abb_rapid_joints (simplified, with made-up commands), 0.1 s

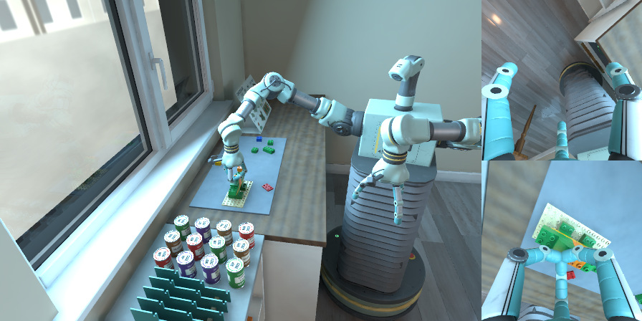R joints -26 126 -9 82 -67 73 -45, 406 -597 105, 0 0 -100, -98 -20 0, 0, tips 0 -8 131, 6 3 132, -7 3 132. L joints 118 6 -98 72 -100 115 -63, 511 -16 240, 0 0 -100, 0 -100 0, 142, tips 0 82 147, 71 -41 147, -71 -41 147. Torso joints 232. Base. Camera 1325 -53 841, -75 -41 -51, -44 89 -7
T_ROB_R: MoveAbsJ [-25.6,126.3,-9.4,82.2,-67.4,72.7,-44.9], v10, fine, tool0;
T_ROB_R: g_MoveTo 0.0;
T_ROB_R: Set_thumb [0.0,-8.0,131.4];
T_ROB_R: Set_index [6.3,3.1,132.2];
T_ROB_R: Set_middle [-6.5,3.0,131.8];
T_ROB_L: MoveAbsJ [118.0,5.8,-98.4,71.7,-100.2,115.1,-63.4], v10, fine, tool0;
T_ROB_L: g_MoveTo 142.1;
T_ROB_L: Set_thumb [0.0,82.0,146.6];
T_ROB_L: Set_index [71.1,-41.0,146.5];
T_ROB_L: Set_middle [-71.1,-41.1,146.5];
Set_torso [231.9];
Set_base [0.0,0.0,0.0];

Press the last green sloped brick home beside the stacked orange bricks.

T_ROB_R: MoveAbsJ [-23.9,127.1,-10.0,82.1,-67.3,74.2,-45.8], v80, fine, tool0;
T_ROB_R: g_MoveTo 0.4;
T_ROB_R: Set_thumb [0.0,-6.7,131.5];
T_ROB_R: Set_index [5.3,1.1,131.2];
T_ROB_R: Set_middle [-4.0,0.3,130.2];
T_ROB_L: MoveAbsJ [118.1,6.1,-98.3,72.3,-100.2,115.1,-63.1], v30, fine, tool0;
Set_base [0.1,0.0,0.0];
